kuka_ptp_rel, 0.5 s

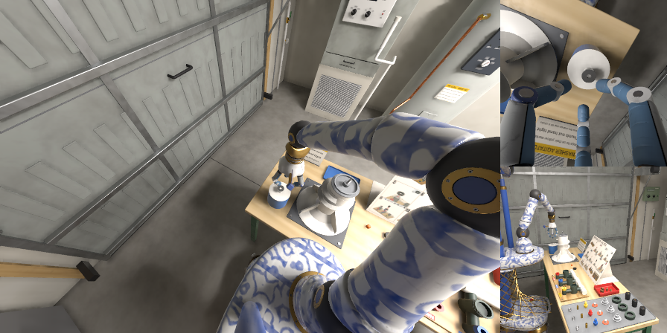R joints -1 19 45 117 -18 51 -24, 354 249 909, 0 0 -100, 16 99 0, 40, tips 0 -28 146, 24 14 147, -24 14 147. Torso joints 470. Base. Camera 0 190 1483, 48 31 -82, 54 -84 0

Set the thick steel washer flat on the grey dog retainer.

PTP_REL {A1 -3.99, A2 4.23, A3 -2.73, A4 1.01, A5 -4.38, A6 -4.16, A7 4.72}
GRIP(40.0)
